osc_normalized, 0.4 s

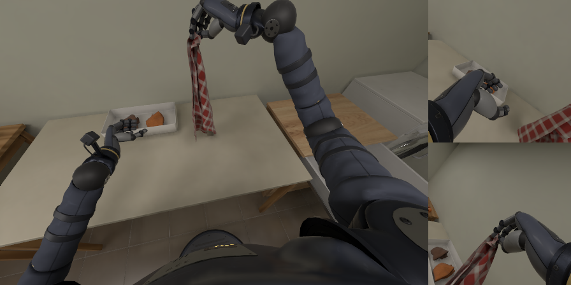R 624 -69 1335, 53 53 -66, 46 47 75, 0, tips 14 49 120, 28 50 123, 3 59 126, -13 51 122, -28 53 110. L 548 184 1085, 63 -70 -33, -76 -65 -7, 46, tips 15 -16 124, 21 -77 125, 4 -77 125, -12 -78 122, -27 -80 110. Base. Head -12 52. Camera 124 -16 1470, 60 -13 -79, -21 -98 0

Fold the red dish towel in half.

[0.053, 0.090, 0.277, 0.086, -0.083, -0.031, 1.00, 0.000, 0.000, 0.000, 0.000, -0.005, -0.001, 0.004, -0.008, 0.000, 0.000, -0.006, 0.000, 0.000, -0.006, 0.000, -0.044, 0.039, 0.056, -0.098, -0.001, 0.044, -0.03, -0.001, 0.011, 0.000, 0.000, -0.008, 0.000, 0.000, -0.009, 0.000, 0.000, -0.012, 0.000, 0.000, -0.007, 0.000, 0.000, 0.000, 0.000, 0.000, 0.000]
